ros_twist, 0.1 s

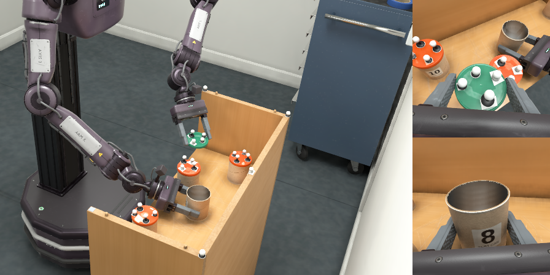R 610 -249 38, 94 25 -25, 26 -97 0, 70. L 517 -75 145, 58 -43 -69, -59 -81 0, 75. Camera 1012 -1321 1109, -28 76 -58, 91 41 9

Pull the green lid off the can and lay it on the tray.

right_twist: {linear: {x: 0.000, y: 0.000, z: 0.000}, angular: {x: 0.00, y: 0.00, z: 0.00}}
right_gripper: {position: 0.061}
left_twist: {linear: {x: 0.004, y: 0.079, z: -0.218}, angular: {x: 0.05, y: 0.04, z: 0.30}}
left_gripper: {position: 0.066}
